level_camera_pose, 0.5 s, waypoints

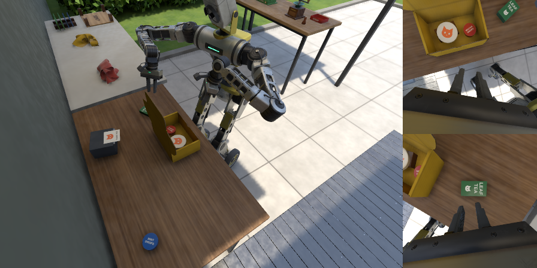R -268 721 923, -10 94 -33, -96 0 28, 26. L 21 655 762, -34 94 -2, -7 0 100, 26. Base. Camera 853, 1 77 64, 100 -2 0
R433680481490594467404500528026 L505664441466594498493500600026 B500500500

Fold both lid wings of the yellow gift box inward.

L505664441466594497493500600026 B511499419
